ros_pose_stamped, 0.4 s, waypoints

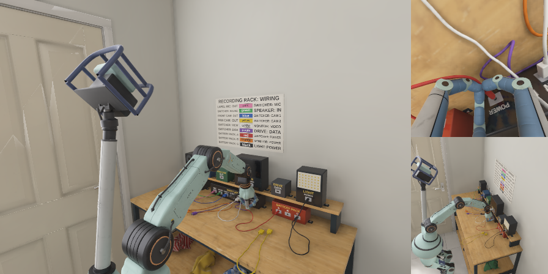R 659 68 22, 24 0 -97, 88 43 22, 0, tips 0 -3 132, 10 7 132, -8 4 131. Base. Camera -325 -543 628, 72 68 -15, 68 -73 -5
pose: {position: {x: 0.6592, y: 0.0681, z: 0.0215}, orientation: {x: 0.531, y: 0.838, z: 0.066, w: 0.103}}
gripper: {position: 0.0002}
thumb: {thumb_x: 0.0000, thumb_y: -0.0034, thumb_z: 0.1318}
index: {index_x: 0.0097, index_y: 0.0075, index_z: 0.1318}
middle: {middle_x: -0.0076, middle_y: 0.0041, middle_z: 0.1311}
base: {forward: 0.0000, left: 0.0000, turn_left: 0.000}

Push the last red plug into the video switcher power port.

pose: {position: {x: 0.6645, y: 0.0670, z: 0.0189}, orientation: {x: 0.530, y: 0.839, z: 0.066, w: 0.104}}
gripper: {position: 0.0000}
thumb: {thumb_x: 0.0000, thumb_y: 0.0049, thumb_z: 0.1259}
index: {index_x: -0.0013, index_y: -0.0005, index_z: 0.1233}
middle: {middle_x: 0.0025, middle_y: -0.0018, middle_z: 0.1234}
